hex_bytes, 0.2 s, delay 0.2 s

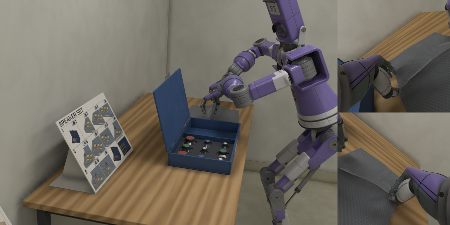R 315 708 2342, 0 100 0, -97 0 23, 0, tips 15 36 125, 20 50 125, 4 52 126, -12 47 121. L 265 709 2133, 0 100 0, 97 0 -23, 41, tips 14 -18 124, 22 -75 126, 4 -73 126, -12 -73 122. Base. Camera 771, 1 32 95, 100 -4 0

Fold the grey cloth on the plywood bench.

800800800800800800FFF80080080080080080080080080080080080082E8098258008008008F6800800800800800800800800800800800800800800800
